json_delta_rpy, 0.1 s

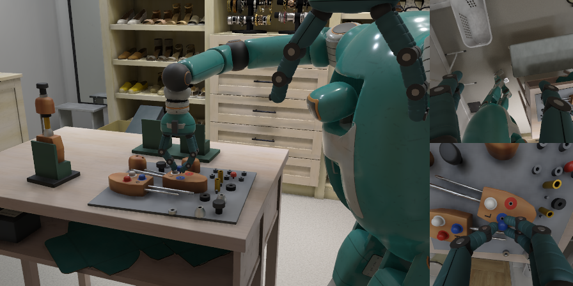R 493 -152 79, 0 0 -100, -98 18 0, 8, tips 0 -13 145, 12 12 146, -12 12 146. L 300 437 381, -1 0 -100, 82 -58 -1, 126, tips 0 75 145, 12 -74 147, -12 -74 147. Base. Camera 467 852 466, -6 -95 -31, -100 7 0

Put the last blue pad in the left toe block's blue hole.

{"right": {"position": {"x": 0.1, "y": 0.0, "z": -1.5}, "grip": 0.00}}
